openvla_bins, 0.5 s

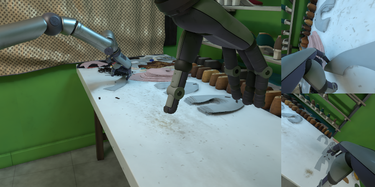R 103 8 393, 0 94 33, 93 -12 34, 106, tips 16 -12 136, 28 115 137, 5 116 138, -18 116 134. L -115 -101 1481, -29 63 72, -96 -16 -25, 37, tips 17 -10 137, 26 -92 138, 5 -36 97, -11 -30 87. Camera 435, 0 -94 -33

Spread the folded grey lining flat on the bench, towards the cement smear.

128 128 128 128 128 128 255 128 128 128 128 128 128 128 128 128 128 128 128 133 125 127 129 129 126 50 128 119 128 127 135 128 128 127 129 128 128 129
